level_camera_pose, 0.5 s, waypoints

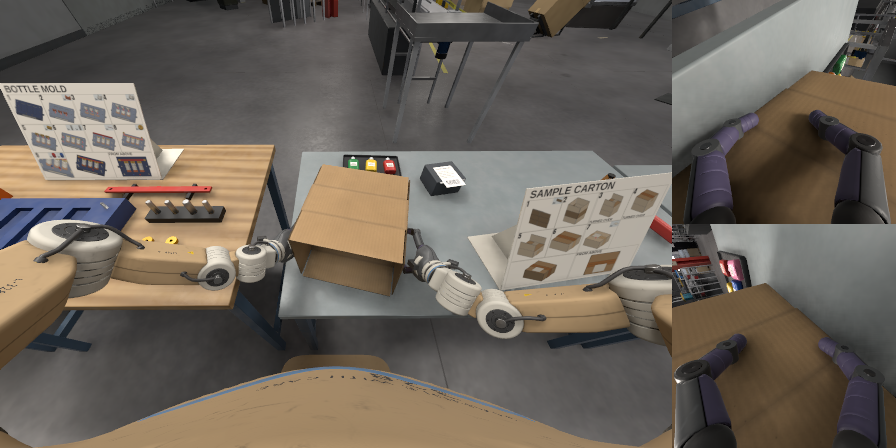R 201 572 362, -19 54 82, -10 82 -56, 80, tips 0 -50 146, 0 47 146. L -90 587 411, 44 54 71, 9 -82 56, 55, tips 0 36 146, 0 -36 147. Base. Head 0 52. Camera 637, 0 79 61, 100 0 0
R550643340481554582490582444080t500500500i500500500 L477647353544554571509418556055t500500500i500500500 B500500500 E500500

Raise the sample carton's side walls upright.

R548637340478561576490576436080t500502501i500503501 L479641351545561566510424564057t500501499i500499501 E499500
